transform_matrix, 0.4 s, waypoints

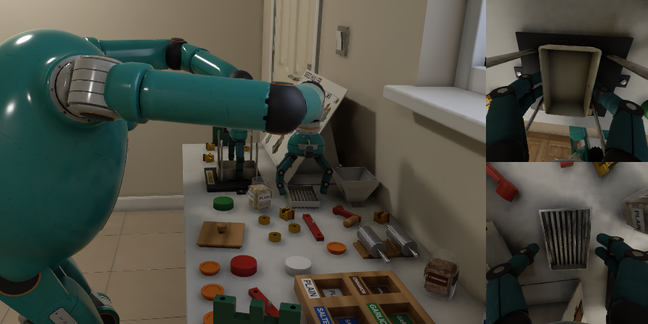R 547 -206 854, -1 0 -100, -89 45 1, 88, tips 0 -53 145, 12 52 147, -12 52 147. L 462 -6 862, 2 9 -100, -35 -93 -9, 66, tips 0 43 145, 12 -40 146, -12 -40 146. Base. Camera -103 -1102 1284, 45 84 -32, 89 -46 2
right matrix: -0.446 -0.895 -0.011 0.547 -0.895 0.446 -0.001 -0.206 0.006 0.009 -1.000 0.854; gripper: 0.088; thumb: 0.000 -0.053 0.145; index: 0.012 0.052 0.147; middle: -0.012 0.052 0.147
left matrix: 0.937 -0.349 0.023 0.462 -0.350 -0.932 0.090 -0.006 -0.010 -0.092 -0.996 0.862; gripper: 0.066; thumb: 0.000 0.043 0.145; index: 0.012 -0.040 0.146; middle: -0.012 -0.040 0.146
base: 0.000 0.000 0.000

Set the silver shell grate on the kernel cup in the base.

right matrix: -0.447 -0.895 -0.009 0.547 -0.895 0.447 -0.001 -0.206 0.005 0.007 -1.000 0.838; gripper: 0.062; thumb: 0.000 -0.041 0.145; index: 0.012 0.037 0.147; middle: -0.012 0.037 0.147
left matrix: 0.937 -0.349 0.023 0.462 -0.350 -0.932 0.091 -0.006 -0.010 -0.093 -0.996 0.862; gripper: 0.067; thumb: 0.000 0.045 0.145; index: 0.012 -0.041 0.146; middle: -0.012 -0.041 0.146
